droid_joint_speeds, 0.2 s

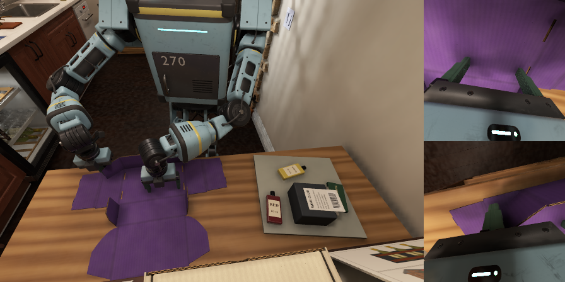R joints 52 46 -55 96 62 -89 26, 436 -288 843, -3 5 -100, -24 97 5, 0. L joints 64 -5 -66 60 45 -91 69, 476 -45 835, 0 0 -100, -22 98 0, 100. Torso joints 504. Base. Camera 819 153 1495, -67 -4 -74, -8 100 2

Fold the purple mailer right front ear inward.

[0.22, -0.41, -0.07, -0.45, 0.05, -0.01, -0.07, 1.00, 0.00, 0.00, 0.00, 0.00, 0.00, 0.00, 0.00, 0.09, 0.000, 0.000, 0.000, 0.00]
